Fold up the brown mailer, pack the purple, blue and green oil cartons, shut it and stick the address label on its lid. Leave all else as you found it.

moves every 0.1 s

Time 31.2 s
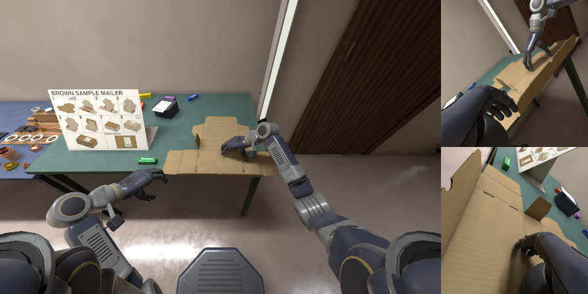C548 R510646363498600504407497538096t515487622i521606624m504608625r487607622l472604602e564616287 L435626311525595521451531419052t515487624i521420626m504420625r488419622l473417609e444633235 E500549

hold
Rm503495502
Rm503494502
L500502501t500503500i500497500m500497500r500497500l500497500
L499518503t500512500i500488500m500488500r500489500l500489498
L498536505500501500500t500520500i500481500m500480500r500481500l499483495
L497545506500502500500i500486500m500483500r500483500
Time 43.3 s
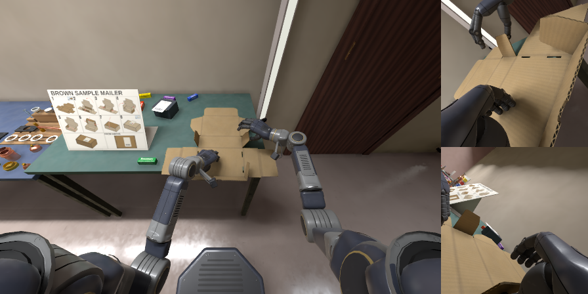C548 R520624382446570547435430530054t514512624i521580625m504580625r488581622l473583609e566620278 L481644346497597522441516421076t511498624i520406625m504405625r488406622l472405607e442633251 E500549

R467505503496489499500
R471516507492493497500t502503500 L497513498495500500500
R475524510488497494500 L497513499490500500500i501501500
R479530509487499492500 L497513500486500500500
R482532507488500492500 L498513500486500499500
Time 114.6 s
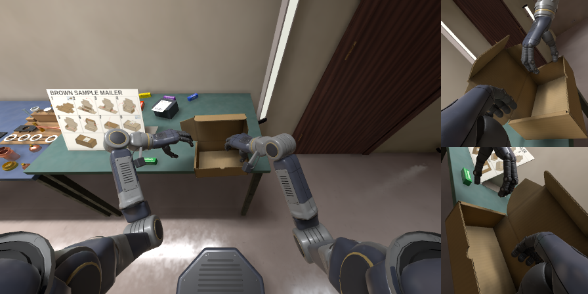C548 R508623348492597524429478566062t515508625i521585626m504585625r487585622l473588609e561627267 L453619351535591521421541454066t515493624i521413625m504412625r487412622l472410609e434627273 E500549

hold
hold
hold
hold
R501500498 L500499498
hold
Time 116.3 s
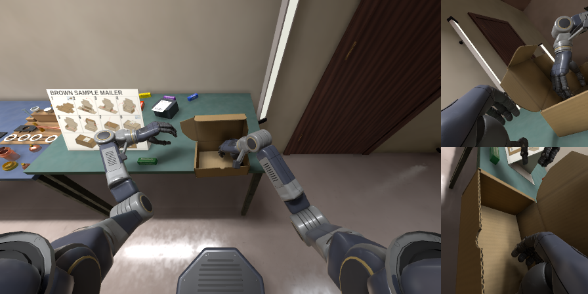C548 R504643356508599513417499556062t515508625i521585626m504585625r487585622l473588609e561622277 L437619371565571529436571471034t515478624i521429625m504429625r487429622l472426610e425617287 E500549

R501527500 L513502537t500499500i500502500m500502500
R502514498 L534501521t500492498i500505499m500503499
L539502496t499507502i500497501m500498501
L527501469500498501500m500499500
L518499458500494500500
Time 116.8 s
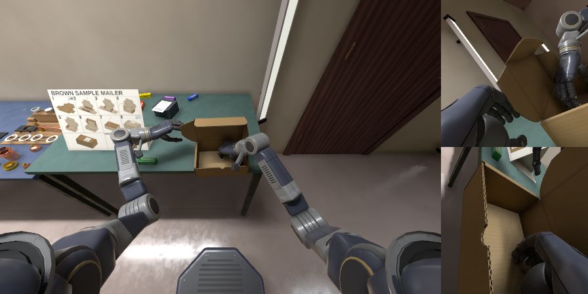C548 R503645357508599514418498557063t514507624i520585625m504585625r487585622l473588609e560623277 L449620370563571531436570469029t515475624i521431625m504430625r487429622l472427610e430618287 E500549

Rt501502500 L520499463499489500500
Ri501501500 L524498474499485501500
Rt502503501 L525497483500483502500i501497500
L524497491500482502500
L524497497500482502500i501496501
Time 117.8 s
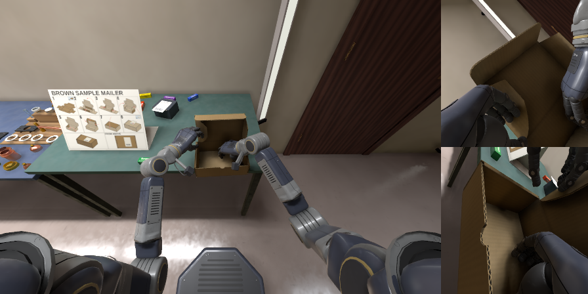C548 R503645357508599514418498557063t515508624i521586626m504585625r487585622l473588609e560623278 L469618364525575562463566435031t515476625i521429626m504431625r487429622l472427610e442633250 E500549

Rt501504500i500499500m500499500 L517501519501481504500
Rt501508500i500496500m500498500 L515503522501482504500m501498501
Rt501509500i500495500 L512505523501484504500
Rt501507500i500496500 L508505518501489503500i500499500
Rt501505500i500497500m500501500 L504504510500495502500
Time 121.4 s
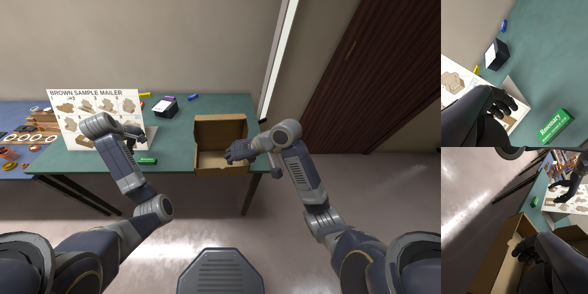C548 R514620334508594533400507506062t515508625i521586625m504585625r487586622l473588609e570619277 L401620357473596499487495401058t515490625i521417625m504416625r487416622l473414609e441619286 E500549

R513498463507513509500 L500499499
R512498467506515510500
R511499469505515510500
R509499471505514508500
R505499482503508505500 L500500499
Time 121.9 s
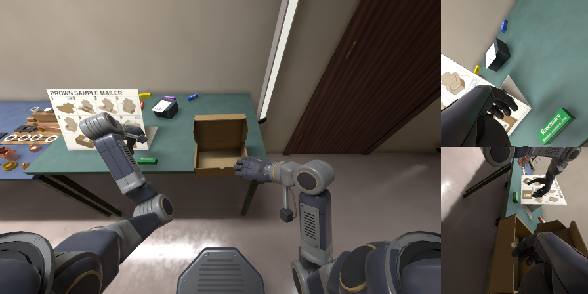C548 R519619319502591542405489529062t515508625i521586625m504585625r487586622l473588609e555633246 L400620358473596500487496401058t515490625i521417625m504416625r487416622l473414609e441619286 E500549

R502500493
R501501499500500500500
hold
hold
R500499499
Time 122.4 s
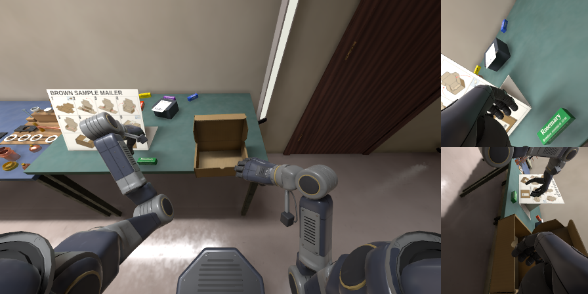C548 R519619317502590543406487531062t515508625i521586625m504585625r487586622l473588609e551633243 L400620358472596500487496401058t515490625i521417625m504416625r487416622l473414609e441619286 E500549

hold
L500499498
L500498498
hold
hold
hold
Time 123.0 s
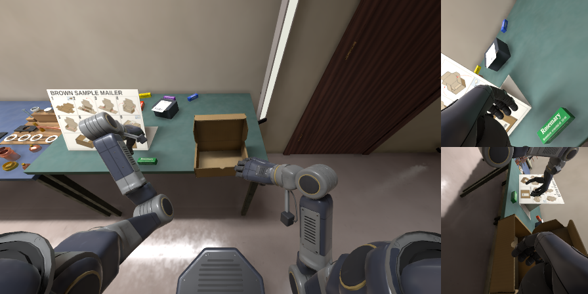C548 R519619317502590543406487531062t515508625i521586625m504585625r487586622l473588609e552633243 L400620357472596500487496401058t515490625i521417625m504416625r487416622l473414609e441619286 E500549

L504514498t500495500i500506500m500505500r500505500l500506500
L508529497500501500500
L510535496m500505500r500505500l500505500
L509533496500502500500t500496500i500505500m500505500r500505500l500505500
L505529497t500496500m500505500r500506500l500505500
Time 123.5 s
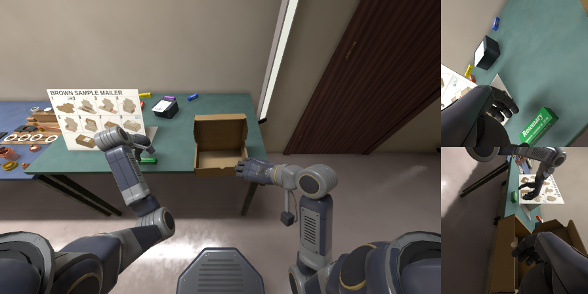C548 R519619317502590543406487531062t515508625i521586625m504585625r487586622l473588609e552633243 L404633356472596500485495401047t515485625i521423625m504423625r487422622l473421609e443625277 E500549

L502524499t500496500i500504500m500505500r500506500l500505500
L501521499t500496500i500504500m500505500r500506500l500505500
L500519499t500495500i500504500m500505500r500506500l500505500
L500512499t500495500i500504500m500505500r500506500l500505500
Lt500495500i500504500m500505500r500506500l500505500
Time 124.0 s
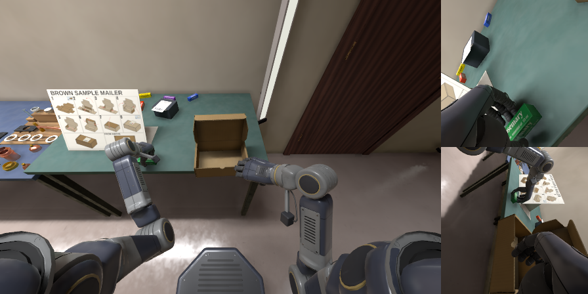C548 R519619317502590543406487531062t515508625i521586625m504585625r487586622l473588609e552633243 L404644356473596500485496401032t515478625i521430625m504431625r487432622l472429609e443628271 E500549

Lt500495500i500504500m500505500r500506500l500505500
Lt500495500i500503500m500505500r500506500l500505500
Lt500495500i500504500m500505500r500506500l500505500
Lt500499500m500505500r500506500l500505500
L500496499t500496499i499500500m500500499r500501499l500502500
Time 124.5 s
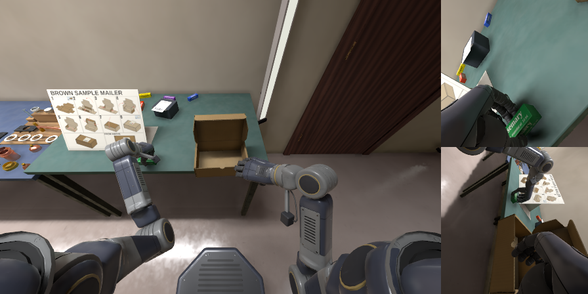C548 R519619317502590543406487531062t515508625i521586625m504585625r487586622l473588609e552633243 L404644356472596500485496401023t515474625i521434625m504437626r487440622l472437609e443628270 E500549

L498476500t500491497i500501499m500500499r500499499
L496455500t501485496i500503499m500500499r500497500e500487527
L498446499500503500500t500487497i500505499m500503499r500501500e499483533
L502450496500507500500t500490498i500507499m500504499r500503499
L514467492499512501500
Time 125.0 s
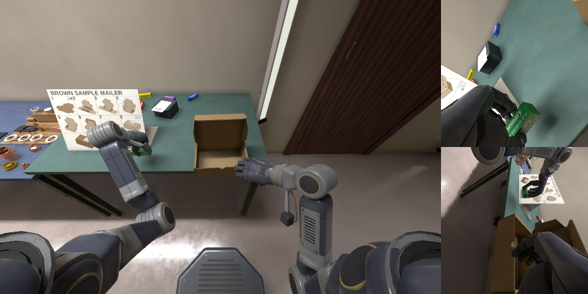C548 R519619317502590543406487531062t515508625i521586625m504585625r487586622l473588609e552633243 L404624356473596502480496402021t516471624i521433625m504436625r487439622l472438609e442622282 E500549

L528485488499517501500
L536495486499519501500
L537498486498519501500
L538500486498519501500
L538501486498519501500
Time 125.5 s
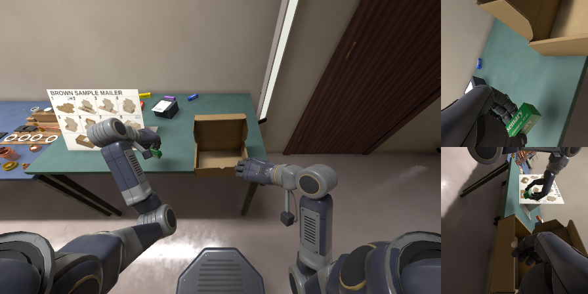C548 R519619317502590543406487531062t515508625i521586625m504585625r487586622l473588609e552633243 L421620349472596509449493415021t516472624i521434626m504436625r487439622l472438609e444624279 E500549

R500500499 L538500486499519501500
L537499487499519501500
L537499489499519501500
L537500492498519501500t499489497
L537500494498519501500e509499501
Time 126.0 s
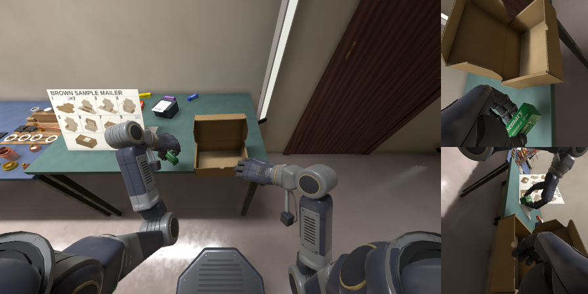C548 R519619317502590543406487531062t515508625i521586625m504585625r487586622l473588609e552633243 L442620343474595516422489438021t515472624i521434626m504436625r487439622l472438609e447625276 E500549

L537500496499519501500
L536500498499519501500
L536499499499519501500
L537499499498519501500
L537500498498519501500
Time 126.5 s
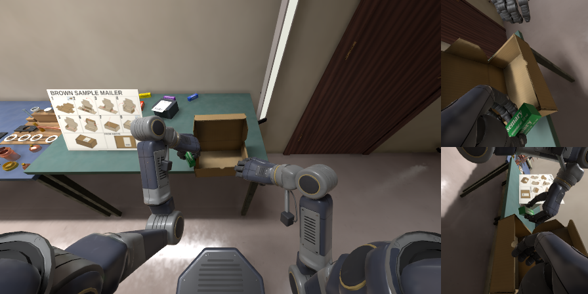C548 R519619317502590543406487531062t515508625i521586625m504585625r487586622l473588609e552633243 L462620342478595523406485471021t515472624i521434626m504436625r487439622l472438609e451624278 E500549

L536501499499519500500
L535503502499518500500
L529513510499515501500
L521526517500512501500
L511540516500507500500
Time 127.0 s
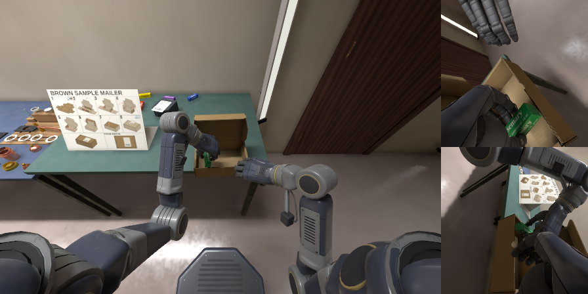C548 R519619317502590543406487531062t515508625i521586625m504585625r487586622l473588609e551633243 L479626347484595526401483501021t515472624i521434626m504436625r487439622l472438609e453621281 E500549

L502547511
L498538505
L498523500
L499510499
hold
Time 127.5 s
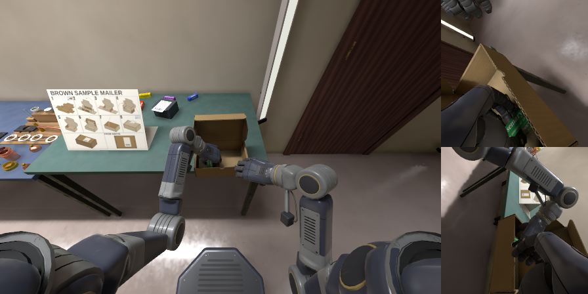C548 R519619317502590543406487531062t515508625i521586625m504585625r487586622l473588609e552633243 L480643350485595526401483503021t515472624i521434625m504436625r487439622l472438609e451625275 E500549

hold
hold
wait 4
Lt499495499i500503499m500502499r500501500
L499500499t501500500i500501500m500501500r500501500
Lt500501500i500498500m500498500r500498500l500498500
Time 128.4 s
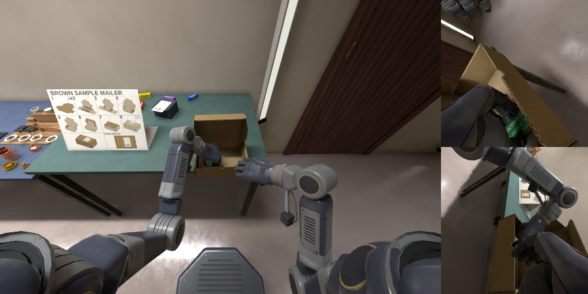C548 R519619317502590543406487531062t515508625i521586625m504585625r487586622l473588609e552633243 L480643350485595526401484502023t515474625i521434626m504436625r487439622l472437609e451625275 E500549

Lt500502500i500497500m500497500r500497500l500497500
Lt500503500i500496500m500495500r500495500l500495500
Lt500505500i500495500m500494500r500491500l500490500
Lt500503500i500497500r500492500
hold
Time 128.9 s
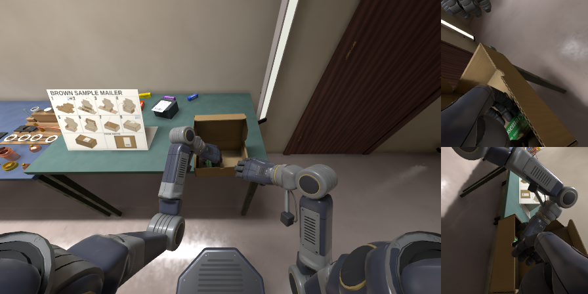C548 R519619317502590543406487531062t515508625i521586625m504585625r487586622l473588609e552633243 L480643350485595526401484502034t515478625i521428626m504430625r487430622l472428609e451625275 E500549

L500494499e505498502
L500474498
L500455493r501500500
L499450482501499499500
L496457472502497497500
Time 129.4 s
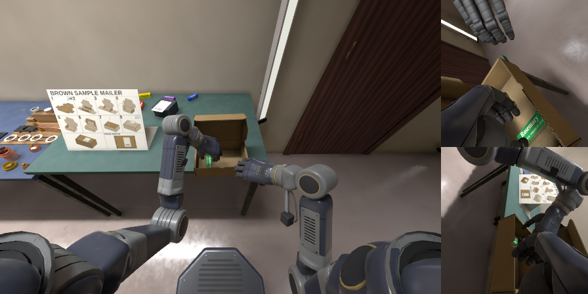C548 R519619317502590543406487531062t515508625i521586625m504585625r487586622l473588609e551633243 L479625345486595528401485501034t515478625i521428626m504429625r488428622l472426609e454622279 E500549

L488472464504493494500
L481486459506489491500
L478494459507487489500
L477498461507486488500
L477499463508486488500
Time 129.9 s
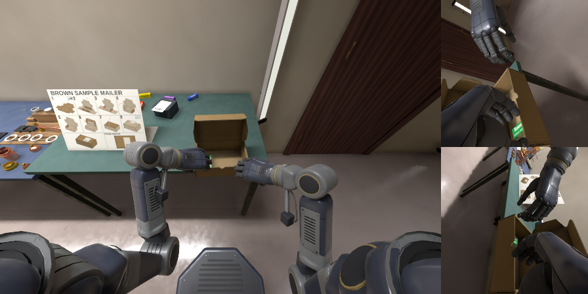C548 R519619317502590543406487531062t515508625i521586625m504585625r487586622l473588609e552633243 L470619325497593538402505479034t515478625i521428626m504429625r488428622l472426609e448631261 E500549

L479498466507488490500
L488498479504493494500
hold
hold
L500501501
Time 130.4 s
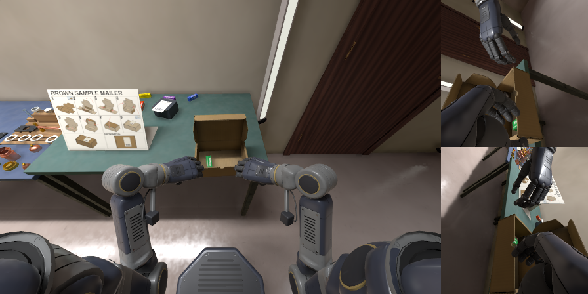C548 R519619318502591542406487531062t515508625i521586625m504585625r487586622l473588609e552633243 L465618318500591542405514471034t515478625i521428625m504429625r488428622l472426609e442633245 E500549

R500499499
R500496498e501497500 L499496498e501497501
R500491498e501492500 L500491499e501491501
R500486499e500486500 L500486499e501486500
R500482500e500482500 L500482499e500482500
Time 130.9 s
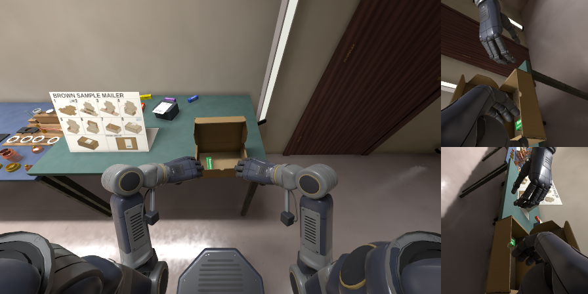C548 R519619317502590543406487531062t515508625i521586625m504585625r487586622l473588609e552634244 L465618318500591542405513471034t515478625i521428625m504429625r488428622l472426609e443634246 E500549

R500477500e503479503 L500477499e501479503
R500473499e507477507 L500473499e503478508
R500476499e504478504 L500476499e502479505
R500478499e503479502 L500478499e501479503
R500480499e500480499 L500480499e499480500
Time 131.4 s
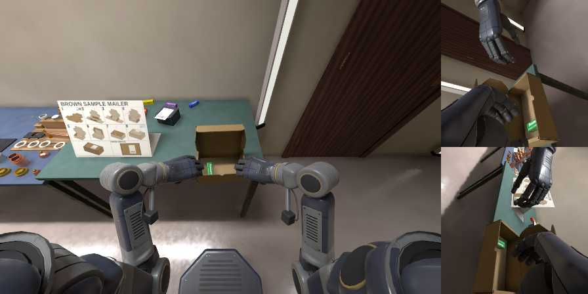C548 R519617318502590543406487531062t515508625i521586625m504585625r487586622l473588609e554634246 L465616318500591542405513471034t515478625i521428625m504429625r488428622l472426609e444634248 E500549

R500480499e499480500 L500480499e499480500
R499481499e499480499 L499481499e500480499
R500479499e500480500 L500480499e501480500
R500480499e499480499 L500480499e500480500
R500479499e501480500 L500479499e500480501
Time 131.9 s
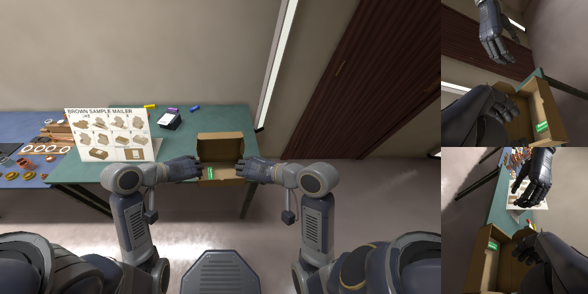C548 R519617317502590543406487531062t515508625i521586625m504585625r487586622l473588609e554634245 L465617318500591542405513471034t515478625i521428626m504429625r488428622l472426609e443634248 E500549

R500480499e500480499 L500480499e499480500
R500480499e500480500 L500480499e500480500
R500479499e500480501 L500480499e500480501
R500479499e501480501 L500479499e500480501
R500480499e500480499 L500480499e500480500
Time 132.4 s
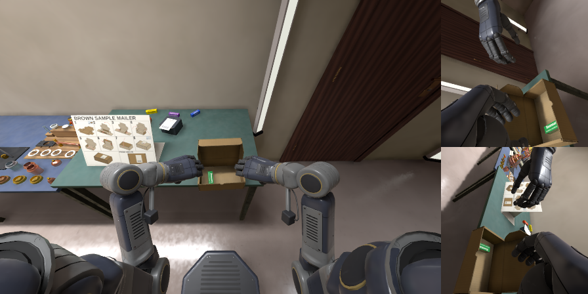C548 R519617317502590543406487531062t515508625i521586625m504585625r487586622l473588609e554634246 L465617318500591542405513471034t515478625i521428626m504429625r488428622l472426609e443634248 E500549

R500480499e500480499 L500480499e500480500
R500480499e499480499 L500480499e500480500
R499479499e500480500 L500479499e500480501
R499480499e500480500 L500480499e500480500
R500482499e497480497 L499482499e499480497
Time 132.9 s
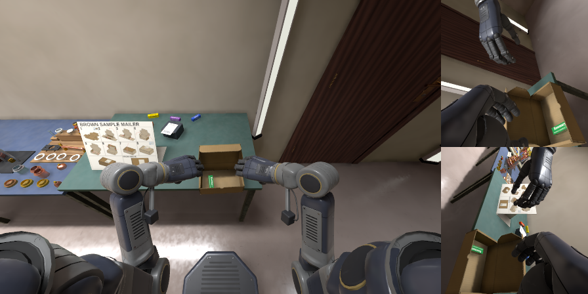C548 R519617318502590543406487531062t515508625i521586625m504585625r487586622l473588609e554633246 L465617318500591542405513471034t515478625i521428625m504429625r488428622l472426609e443633248 E500549

R500487499e491481491 L500487499e497481491
R500492498e494488493 L500492499e498488494
R500497498e499496498
Re502500502
hold
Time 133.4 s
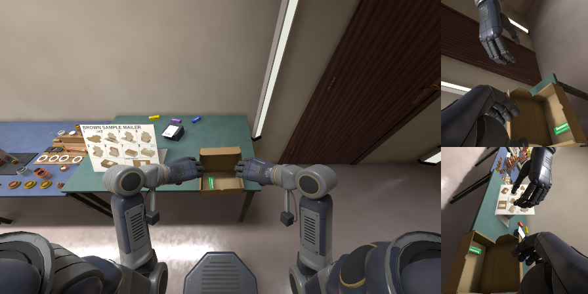C548 R519619318502590543406487531062t515508625i521586625m504585625r487586622l473588609e552633243 L465619318500591542405513471034t515478625i521428625m504429625r488428622l472426609e443633245 E500549

L500499499
hold
B501501501
B505505502
B511510504
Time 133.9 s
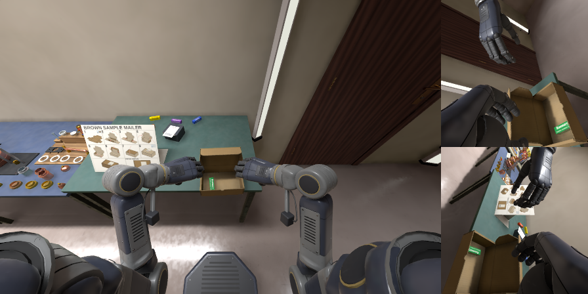C548 R519619318501590543406487531062t515508625i521586625m504585625r487586622l473588609e552633244 L465618318500591542405513471034t515478625i521428626m504429625r488428622l472426609e442633246 E500549

B517517507
B522523510
B528529512
B533534514
B538538515
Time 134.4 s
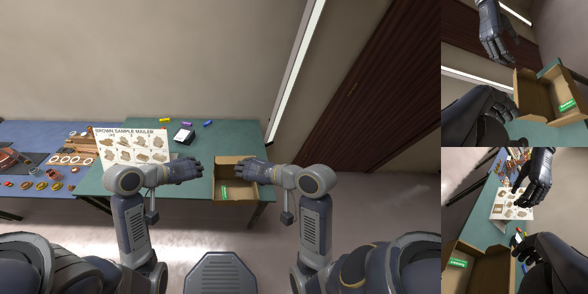C548 R519619318502590543406487531062t515508625i521586625m504585625r487586622l473588609e554633241 L465618318500591542405513471034t515478625i521428625m504429625r488428622l472426609e444633244 E500549

B541542517
B544545519
B546548520
B547549520
B548550520
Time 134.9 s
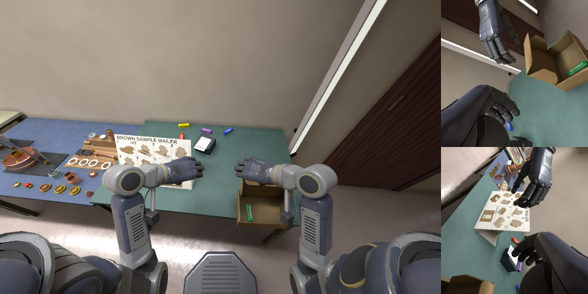C548 R519619318502591542406487531062t515508625i521586625m504585625r487586622l473588609e555633240 L465619318500591542405513471034t515478625i521428626m504429625r488428622l472426609e445633243 E500549

B549550521
B548550521
B546548520
B543545518
B541542517
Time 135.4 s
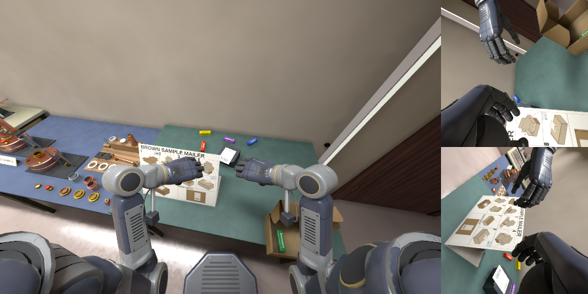C548 R520619317502591542406487531062t515508625i521586625m504585625r487586622l473588609e555633240 L465619318500591542405514471034t515478625i521428625m504429625r488428622l472426609e445633243 E500549

B537538516
B533533514
B528528511
B522523509
B516517507
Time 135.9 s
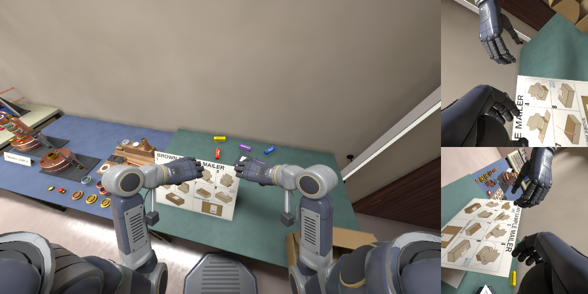C548 R520619317502591542406488531062t515508625i521586625m504585625r487586622l473588609e554633241 L466619317500591542405514471034t515478625i521428626m504429625r488428622l472426609e444633243 E500549

B511510505
B505505502
B507505503
B517510506
B531518511
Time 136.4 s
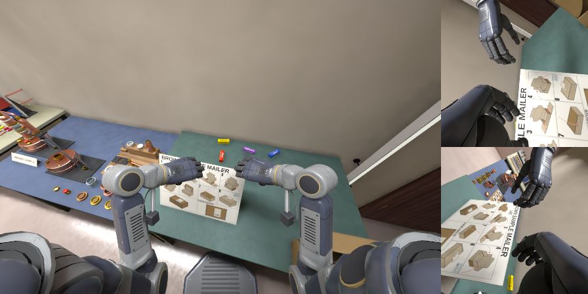C547 R519618319501590543406486531062t515508625i521586625m504585625r487585622l473588609e551633244 L465618319499590543405513471034t515478625i521428625m504429625r488428622l472426609e442634247 E500549

B541524515
B548529518
B549530518
B546528517
B538523514
